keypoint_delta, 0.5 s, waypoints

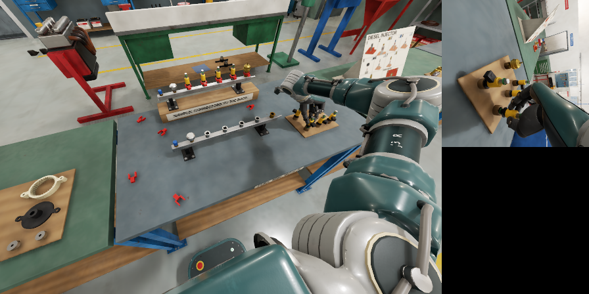R 417 480 512, 30 84 -45, 85 -2 53, 13, tips 16 30 124, 24 56 126, 6 59 125, -10 40 60, -21 40 54. Base. Camera 552, 0 80 59, 100 0 0

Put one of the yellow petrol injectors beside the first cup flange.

R412458426550518612510512613t502527489i496485494m500488494r499502497l500501497 B500500500
